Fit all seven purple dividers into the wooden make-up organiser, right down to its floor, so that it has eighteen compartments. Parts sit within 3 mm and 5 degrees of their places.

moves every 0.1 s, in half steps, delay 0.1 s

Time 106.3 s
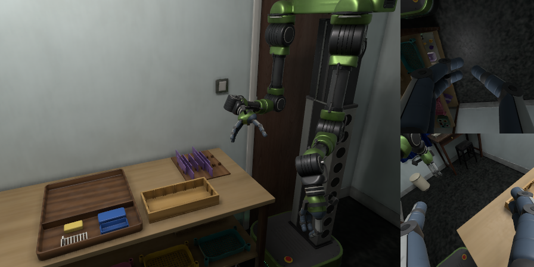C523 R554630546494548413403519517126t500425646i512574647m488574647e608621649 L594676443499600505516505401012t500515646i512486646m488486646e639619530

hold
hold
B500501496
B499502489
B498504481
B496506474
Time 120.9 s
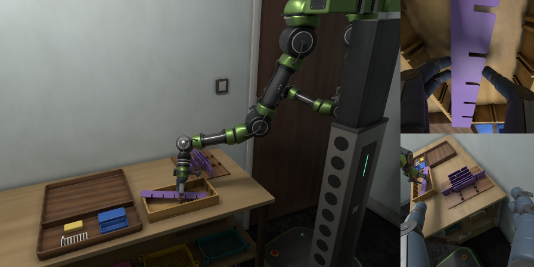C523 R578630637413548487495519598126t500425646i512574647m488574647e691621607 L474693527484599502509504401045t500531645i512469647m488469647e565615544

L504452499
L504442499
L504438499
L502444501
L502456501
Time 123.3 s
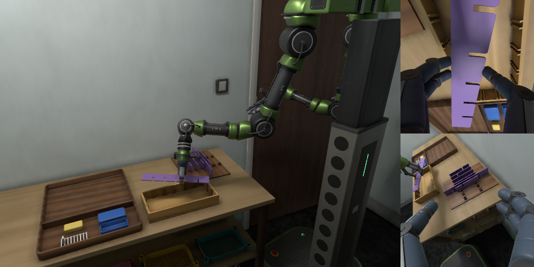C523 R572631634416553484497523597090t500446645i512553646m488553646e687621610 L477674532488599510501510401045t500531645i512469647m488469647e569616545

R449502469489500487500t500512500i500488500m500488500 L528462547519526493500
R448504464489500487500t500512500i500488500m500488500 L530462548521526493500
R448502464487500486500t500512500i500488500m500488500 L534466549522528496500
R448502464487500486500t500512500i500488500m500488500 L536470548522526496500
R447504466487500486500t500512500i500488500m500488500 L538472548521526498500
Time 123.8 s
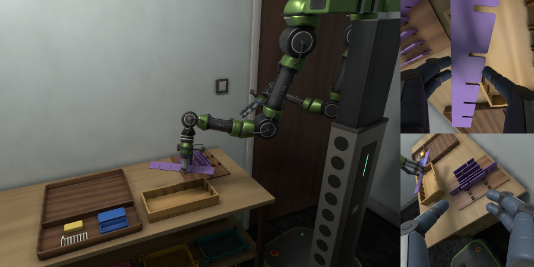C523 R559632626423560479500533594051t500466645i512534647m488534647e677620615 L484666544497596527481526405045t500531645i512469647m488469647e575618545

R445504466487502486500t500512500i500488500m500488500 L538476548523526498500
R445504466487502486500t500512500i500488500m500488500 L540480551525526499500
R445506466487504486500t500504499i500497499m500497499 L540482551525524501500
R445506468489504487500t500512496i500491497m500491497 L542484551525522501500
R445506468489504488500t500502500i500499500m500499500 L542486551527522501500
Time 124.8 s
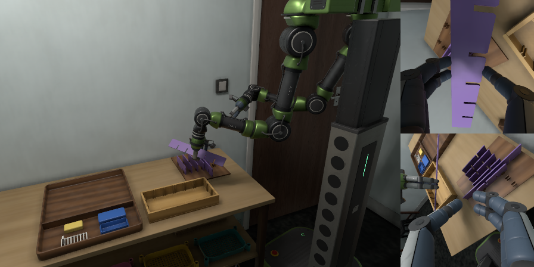C523 R534636612435570471514549586011t500487643i512515645m488515645e655614618 L501660568510579560453557433045t500531645i512469647m488469647e589621545

R447506466491510489500t500494502i500503501m500503501 L541494553531516502500
R450508465491510489500 L541494553531516502500
R452506466490510491500t500496501 L537492552529518502500
R455504467492510492500 L534492547526518503500
R463504471494510492500 L528490539522518502500
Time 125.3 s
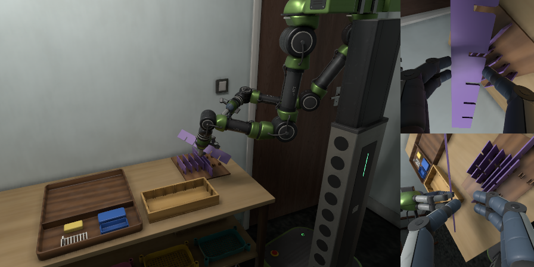C523 R522638605439573470524553581019t500481645i512518646m488518646e645609617 L509659579518565574444569453045t500531645i512469647m488469647e595621545

R470502473495508495500 L524492532518514503500
R477500479495506496500 L521492522512512501500
R486500484497504497500 L516494517508510502500
R491500489 L511494512506508502500
hold
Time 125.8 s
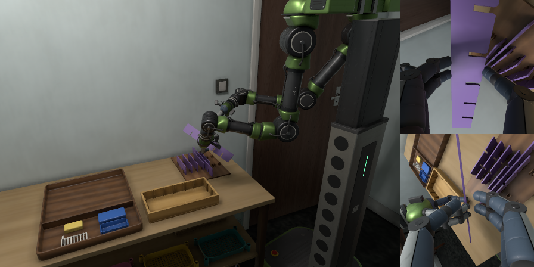C523 R517638600440574470530555578019t500481645i512518646m488518646e641607616 L512658584523558578440571464045t500531645i512469647m488469647e596621545

hold
hold
hold
R497506495
R490516491
R477528485
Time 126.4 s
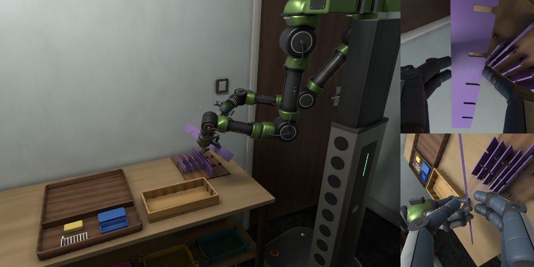C523 R516639600440575471530555578020t500481645i512518646m488518646e640606616 L513657585524558578439572466045t500531645i512469647m488469647e596621545

R470536481498498501500
R470536481
R475534485
R482526489
R486520490
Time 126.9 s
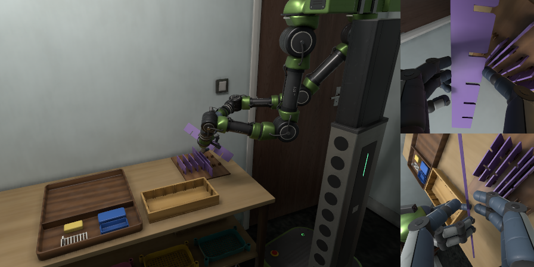C523 R509647596440574469529556578020t500481645i512518646m488518646e633602616 L513657585524558578439572466045t500531645i512469647m488469647e596621545

R491514493
R493508494
R497504495
hold
hold
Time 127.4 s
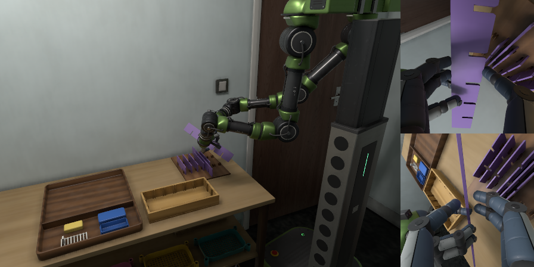C523 R507650595440574469529556578020t500481645i512518646m488518646e629598615 L513657585524558578439572466045t500531645i512469647m488469647e596621545

hold
Rt500504500i500496500m500496500
Rt500505500
Ri500495500m500495500
Rt500505500i500495500m500495500
Rt500505500i500495500m500495500
Rt500505500i500495500m500495500
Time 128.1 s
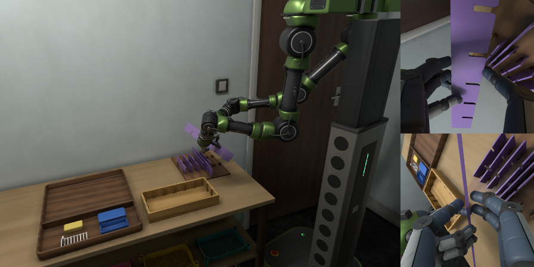C523 R507650595440574469529556578007t500488645i512512647m488512647e629598615 L513657585524558578439572466045t500531645i512469647m488469647e596621545

Rt500505500i500495500m500495500
Rt500505500i500495500m500495500
Rt500503499i500498499m500498499
Rt500510495i500493496m500492496
Rt500516490i500488493m500487493
Rt500518490i500486493m500485493
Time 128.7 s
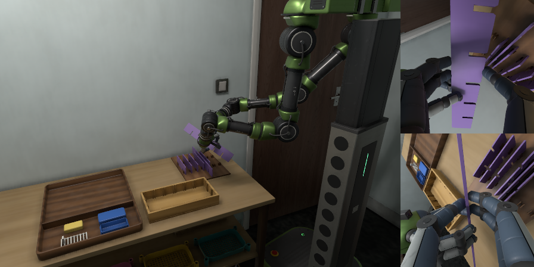C523 R507650595440574469529556578000t500492645i512509646m488509647e629598615 L513657585524558578439572466045t500531645i512469647m488469647e596621545

Ri500486493
Ri500486494
R504498501
hold
hold
hold
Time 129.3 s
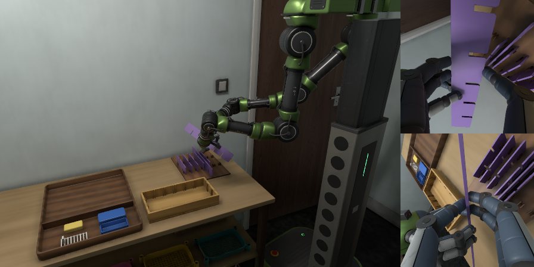C523 R507650595440574469529556578000t500492644i512508646m488508646e629598615 L513657585524558578439572466045t500531645i512469647m488469647e596621545

Lt500490498i500508499m500508499
Lt500497500i500503500m500503500
Lt500501500i500499500m500499500
Lt500502500i500498500m500498500
Lt500503500i500497500m500497500
Lt500504500i500496500m500496500
Lt500509500i500492500m500492500
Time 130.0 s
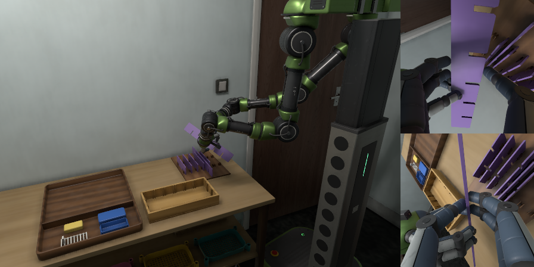C523 R507650595440574469529556578000t500492644i512508646m488508646e629598615 L513657585524558578439572466052t500535645i512466647m488466647e596621545

Lt500507500
hold
hold
L502496499
L502494494
L498488485
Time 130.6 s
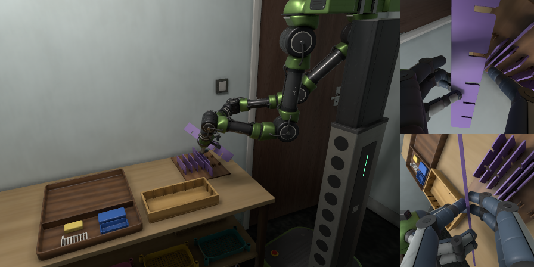C523 R507650595440574469529556578000t500492644i512508646m488508646e629598615 L513657585524558578439572466065t500542645i512459647m488459647e596621545

L496478472
L491470460
L488464453
L488464453
L490468462
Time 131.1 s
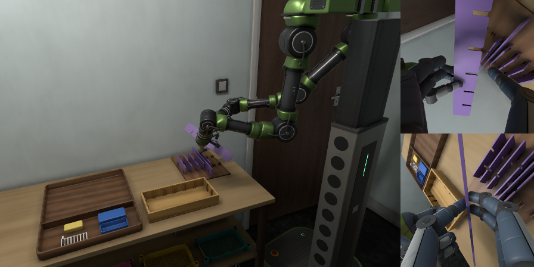C523 R507650595440574469529556578000t500492644i512508646m488508646e629598615 L510651577524558578439572466065t500542645i512459647m488459647e593621545

L493476473
L498486485
hold
hold
hold
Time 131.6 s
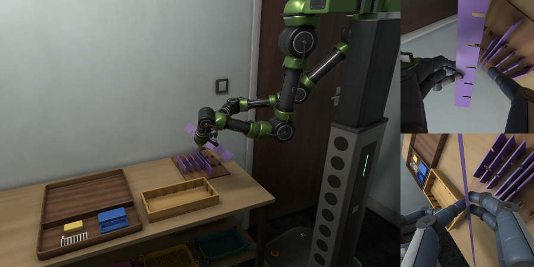C523 R507650595440574469529556578000t500492644i512508646m488508646e629598615 L509649573524558578439572466065t500542645i512459647m488459647e591621544

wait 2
R508498502500498500500 L503500505504502499500t500491500i500508499m500508499
R512498508499496502500 L501500511507506496500t500488500i500512499m500512499
R520500516497494503500 L501502519513510491500t500488500i500512500m500512500
R526500524496494505500 L499504527518516486500t500488500i500512500m500512500
R536500533494492507500 L498506535526520482500t500488500i500511500m500512500
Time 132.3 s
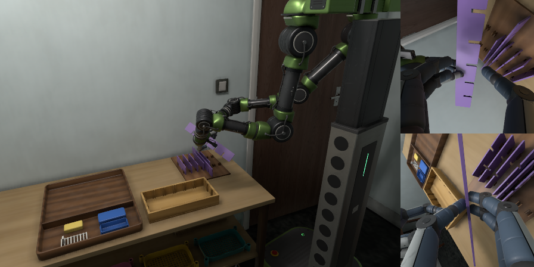C523 R509650597440573467526557578000t500492644i512508646m488508646e631600617 L509649576531551580441576474040t500529645i512472646m488471647e587620544

R545498540493490509500 L499506539533522480500t500498500i500501500m500501500
R554494544490486512500 L499508541536524477500t500496498i500503499m500504499
R561490548487486515500 L501510540538526477500t500497500i500503500m500503500
R563482549486486521500 L501510540538526477500
R564478545485488525500 L503510540538526477500i500504501m500504501
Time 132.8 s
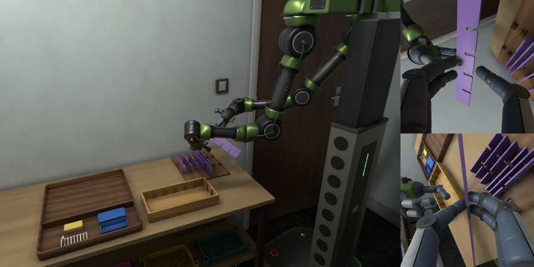C523 R519649606438566458515563576000t500492644i512508646m488508646e637604621 L509651584551526582451587503026t500521645i512478646m488478646e577619543

R556468537482490528500 L505508541538524477500t500500501i500500501m500501500
R544466529477492529500t500516492m500485493 L509506542538524477500t500495498i500504499m500504499
R529470521476494526500 L513502543538524477500t500499500i500502500m500502500
R518480516475496522500 L513498541537524479500t500496499i500504499m500504499
R517492515479498517500 L516494540533522480500t500494498i500506498m500506498
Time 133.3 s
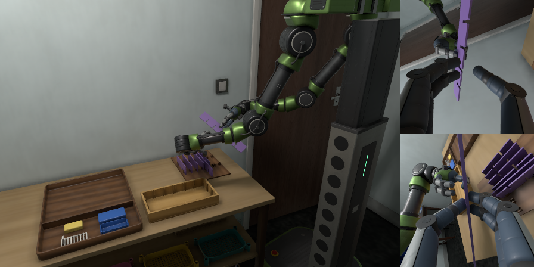C523 R528643612430545445496575566000t500492644i512508646m488508646e645608625 L510651593567492573471589536019t500518645i512482646m488482646e562613545

R517498515482498514500 L515492535528518483500t500501500i500500501m500499500
R519502514487498511500 L515492527520512487500t500503501i500499501
R518500511490498507500 L514492518515508492500i500497501
R514500508495498505500 L510494509
hold
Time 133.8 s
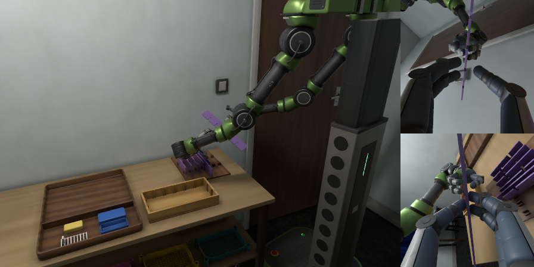C523 R531643615427532439489582556000t500492644i512508646m488508646e644607627 L513650600573472562486583554019t500519645i512482647m488482646e550607549

R504498499
hold
hold
L516492511502500501500
L528488520
L541484532502500499500
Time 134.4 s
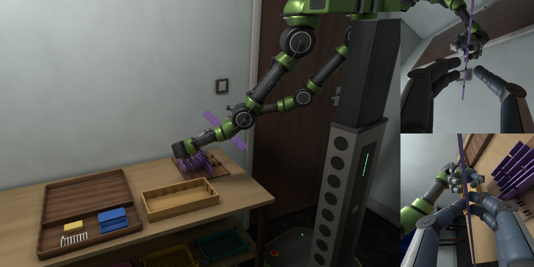C523 R531643615427531439488582556000t500492644i512508646m488508646e643606628 L514649601573472562486582555020t500519645i512482646m488482646e552608550

L548480536
L544482535502500499500
L538484527
L528488520
L521490514
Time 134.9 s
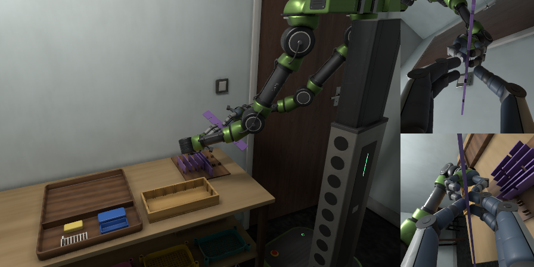C523 R532643616427531439488582556000t500492644i512508646m488508646e643606628 L521646607573470561486582556020t500519645i512482646m488482646e561613551

hold
hold
hold
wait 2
Lt500496500i500504500m500503500
Lt500495500i500505500m500504500
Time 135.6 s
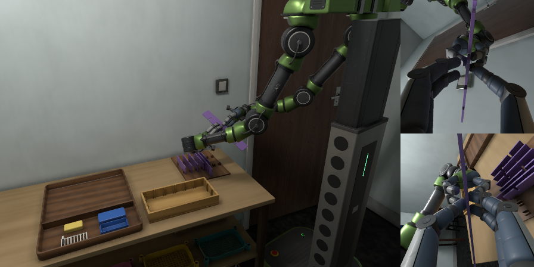C523 R531643616427531439488582556000t500492644i512508646m488508646e643606628 L524645609573470561486582556020t500519645i512482646m488482646e564614551

hold
Lt500495500i500505500m500504500
Lt500495500i500505500m500504500
Lt500495500i500505500m500504500
Lt500495500i500505500m500504500
